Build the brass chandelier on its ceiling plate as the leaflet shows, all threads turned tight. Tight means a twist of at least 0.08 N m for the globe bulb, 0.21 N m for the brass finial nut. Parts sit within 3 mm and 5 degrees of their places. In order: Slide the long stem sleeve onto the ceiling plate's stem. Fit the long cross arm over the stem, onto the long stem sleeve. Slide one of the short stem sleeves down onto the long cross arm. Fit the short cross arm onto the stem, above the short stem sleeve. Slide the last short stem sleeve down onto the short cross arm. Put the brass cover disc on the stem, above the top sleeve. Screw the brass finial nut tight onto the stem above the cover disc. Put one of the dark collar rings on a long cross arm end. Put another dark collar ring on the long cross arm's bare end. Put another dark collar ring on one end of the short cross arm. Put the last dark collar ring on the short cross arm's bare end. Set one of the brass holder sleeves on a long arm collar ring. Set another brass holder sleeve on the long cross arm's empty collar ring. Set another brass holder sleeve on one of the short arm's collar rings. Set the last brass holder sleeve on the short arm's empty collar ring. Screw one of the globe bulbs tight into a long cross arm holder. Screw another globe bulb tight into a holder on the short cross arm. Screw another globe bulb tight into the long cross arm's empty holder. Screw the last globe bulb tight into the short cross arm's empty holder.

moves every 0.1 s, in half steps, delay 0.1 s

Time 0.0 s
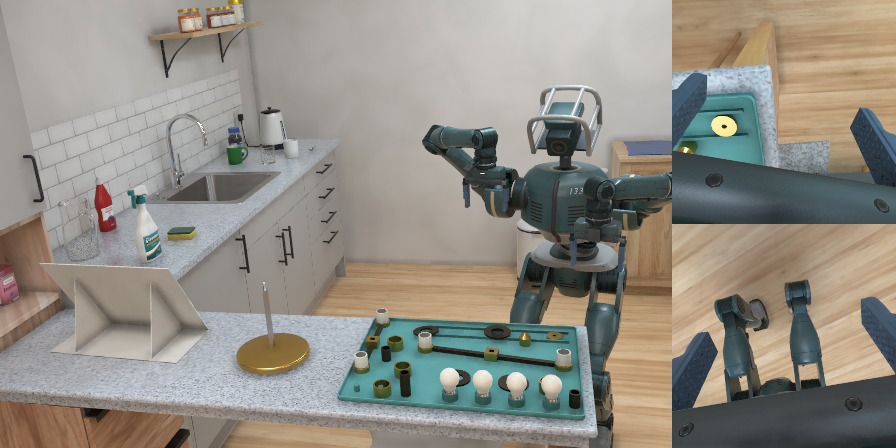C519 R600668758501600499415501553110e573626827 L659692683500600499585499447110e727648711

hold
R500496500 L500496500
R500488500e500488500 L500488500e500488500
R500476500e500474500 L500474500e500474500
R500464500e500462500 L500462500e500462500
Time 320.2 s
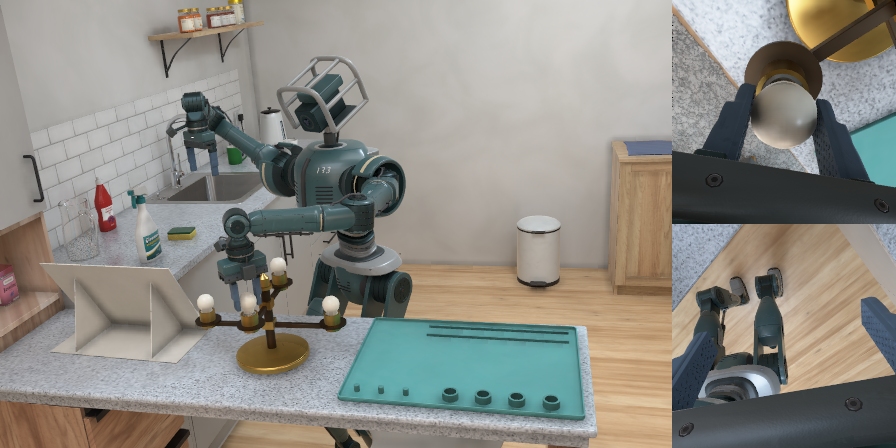C519 R385625773500600499430501571110e381595844 L429679637501600501595499531043e500632659

L499504498498620504500
L499504498498618504500
L499502498500620503500
L500502500500620503500
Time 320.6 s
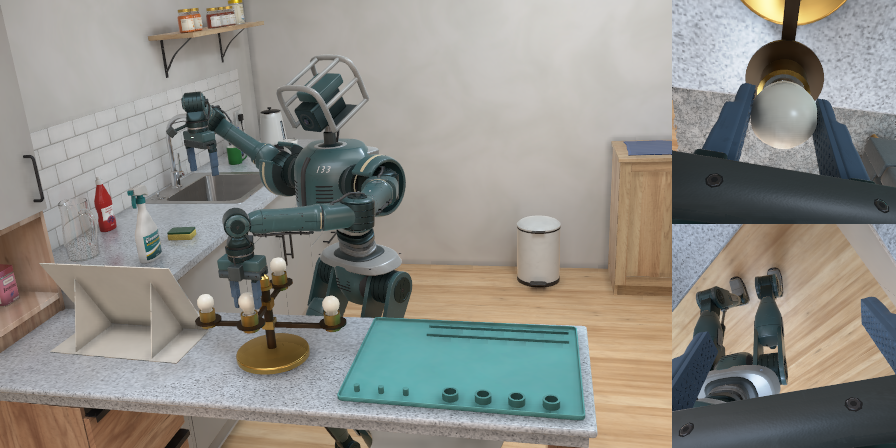C519 R385625773500600499430501571110e381595844 L430680637501600500585499447043e500632659

L500502500500612503500
L500502500501570502500
L500502500501528502500
hold
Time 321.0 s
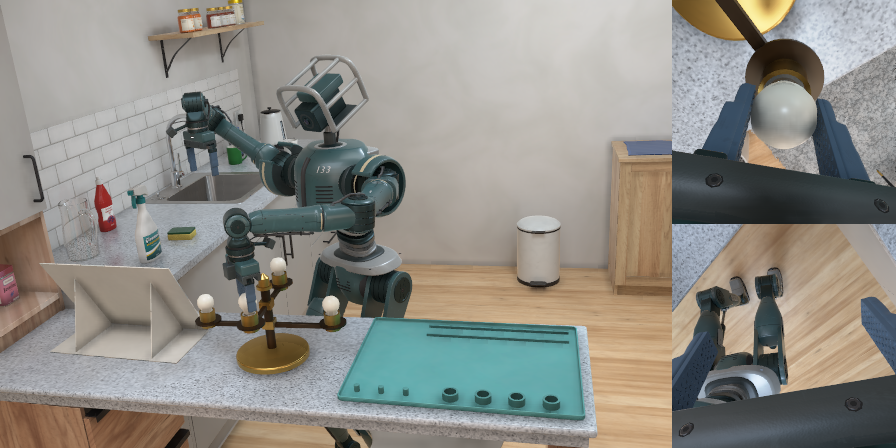C519 R385625773500600499430501571110e381595844 L430680637500600499546499411043e501632659

hold
L500502500503498500510
hold
hold
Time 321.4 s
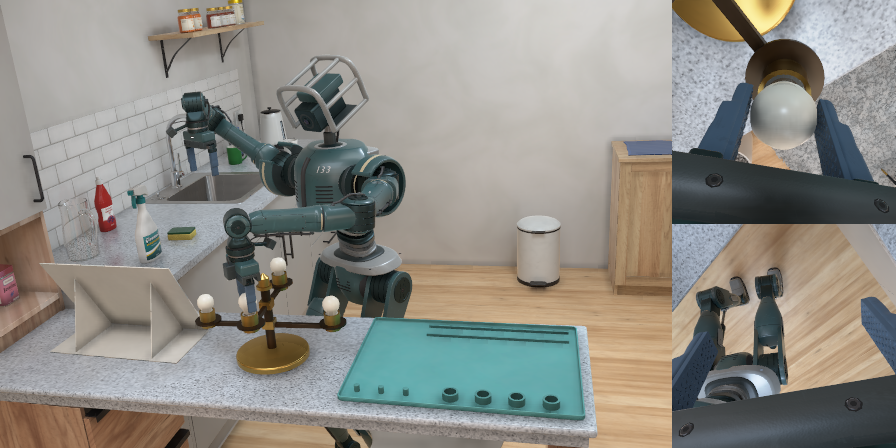C519 R385625773500600499430501571110e381595844 L430680637500600500546500411053e501632659

hold
L500500500500492500500
L500500500500452500500
L500500500500406500500
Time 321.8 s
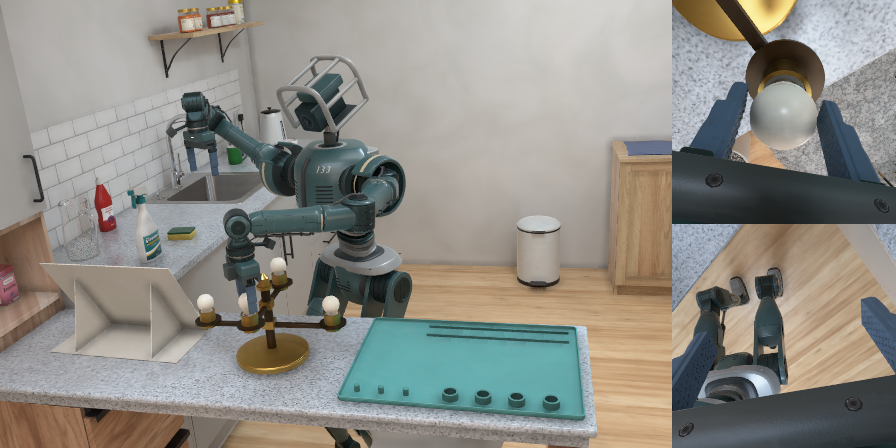C519 R385625773500600499430501571110e381595844 L430680637500600500558500419053e501632659

L500500500500382500500
L500500500502378499500
L499500498502376499500
L499500498500376497500
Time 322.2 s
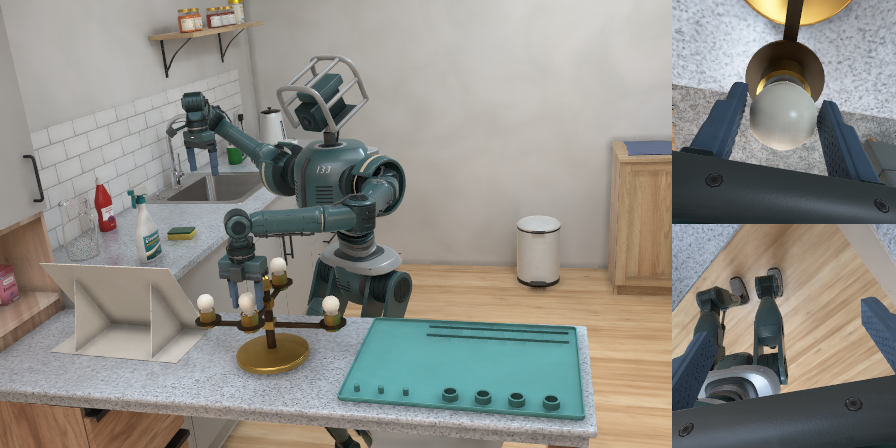C519 R385625773500600499430501571110e381595844 L429680637500600500600500492053e501633659

L500500500500378497500
L500500500502378499500
L500500500500376500500
L500500500500376500500e502494499
